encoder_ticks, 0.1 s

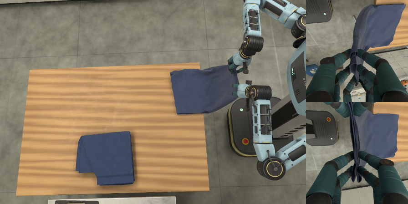R joints 84 51 -74 135 86 -94 83, 365 -119 1051, 17 9 -98, 99 -1 17, 1, tips 18 -7 132, 19 10 131, -19 8 132, -19 -10 133. L joints 81 38 -76 131 78 -78 -91, 362 -7 1051, 19 -40 -90, 98 -1 21, 1, tips 18 5 132, 19 -12 133, -19 -12 133, -19 6 131. Torso joints 733. Base. Camera 726 466 2420, 4 -30 -95, -100 3 -5
3008,2631,1202,3581,3028,980,2988,1,18,-7,132,19,10,131,-19,8,132,-19,-10,133,2967,2475,1185,3537,2933,1165,1016,1,18,5,132,19,-12,133,-19,-12,133,-19,6,131,733,0,0,2048

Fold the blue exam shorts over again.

3008,2629,1201,3577,3028,980,2985,0,18,13,122,19,-16,117,-19,-19,117,-19,20,116,2966,2476,1185,3533,2935,1166,1012,0,19,-14,122,19,18,116,-19,19,116,-19,-18,117,733,4,1,2048
